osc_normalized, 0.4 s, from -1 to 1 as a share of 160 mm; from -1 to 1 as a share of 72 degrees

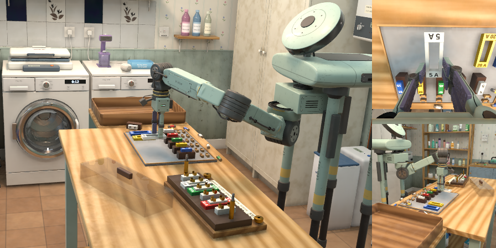R 695 -149 87, 0 0 -100, 2 -100 0, 35. Base. Camera 1213 1740 708, -30 -91 -28, -95 30 6

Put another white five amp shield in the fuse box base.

[-0.051, 0.562, 0.217, 0.000, 0.004, 0.009, 0.57, 0.000, 0.000, 0.000]
